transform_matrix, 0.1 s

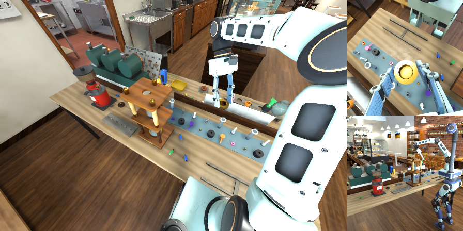R 431 162 338, -32 -40 -86, -77 63 0, 57. Base. Head 30 52. Camera -14 172 713, 54 31 -79, 49 -87 0
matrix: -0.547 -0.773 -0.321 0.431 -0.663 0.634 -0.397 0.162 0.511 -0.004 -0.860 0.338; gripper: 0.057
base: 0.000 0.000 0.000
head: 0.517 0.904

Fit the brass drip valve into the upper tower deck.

matrix: -0.640 -0.662 -0.390 0.394 -0.570 0.750 -0.337 0.183 0.515 0.006 -0.857 0.350; gripper: 0.046
head: 0.515 0.904
